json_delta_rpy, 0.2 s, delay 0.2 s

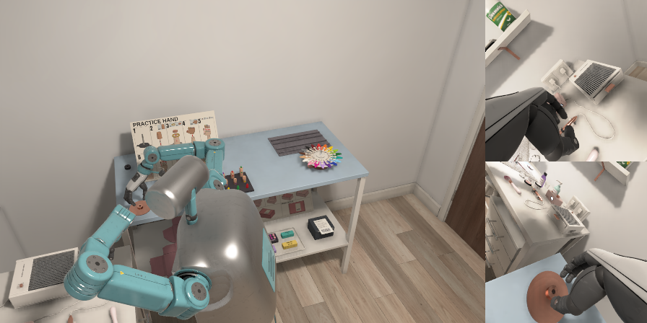R 485 -387 49, 0 0 -100, 76 64 0, 38, tips 15 20 125, 24 73 125, 6 73 125. L 467 67 165, 0 0 -100, -96 -30 0, 7, tips 18 -31 107, 18 -63 108, 6 -44 74. Base. Camera -94 935 1221, 6 -81 -58, -100 -6 -2

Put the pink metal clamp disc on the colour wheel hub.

{"right": {"position": {"x": 0.1, "y": 0.2, "z": -12.9}, "rotation": {"roll": 0.2, "pitch": 0.1, "yaw": 0.0}, "grip": 0.39}}
